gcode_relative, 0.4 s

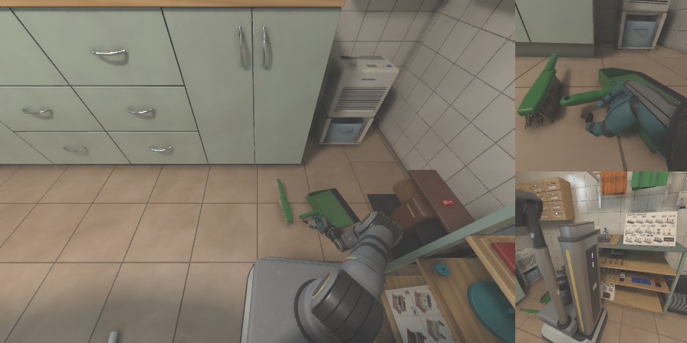R 471 -85 50, 21 64 -74, 95 -32 -1, 20, tips 12 17 104, 13 62 105, 5 37 62. Base. Camera 16 165 1004, 63 6 -77, 9 -100 0

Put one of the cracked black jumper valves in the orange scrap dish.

G91 G1 X4.0 Y0.1 Z-13.4 A2.6 B-1.1 C-8.6 S19.9
